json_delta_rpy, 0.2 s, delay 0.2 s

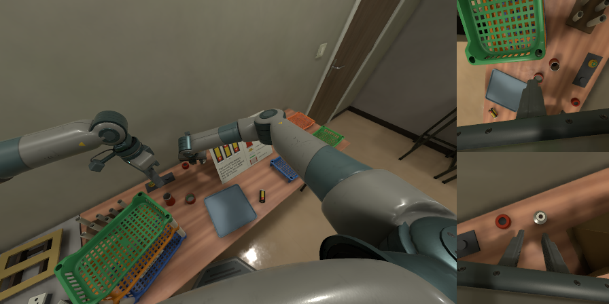R 691 19 82, 38 -7 -92, -16 -99 1, 39. L 474 158 270, -9 -14 -99, 71 69 -16, 0. Base. Camera 133 -18 775, 64 -17 -75, -25 -97 0

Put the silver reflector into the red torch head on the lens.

{"right": {"position": {"x": 14.5, "y": -4.3, "z": -7.9}, "rotation": {"roll": -0.8, "pitch": -3.8, "yaw": -9.0}}}
